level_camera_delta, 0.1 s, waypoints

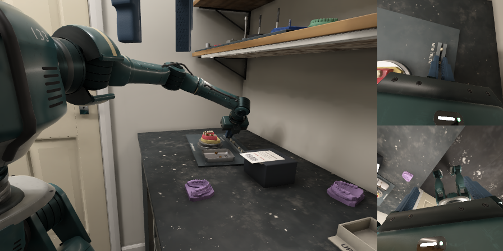R -31 -34 270, 0 100 0, -38 0 -92, 110. L 195 302 995, -9 76 65, 99 0 13, 9. Base. Camera 340, 0 25 97, 100 -1 0

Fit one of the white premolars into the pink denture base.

R500501500 L501499500500501500497 B500500500
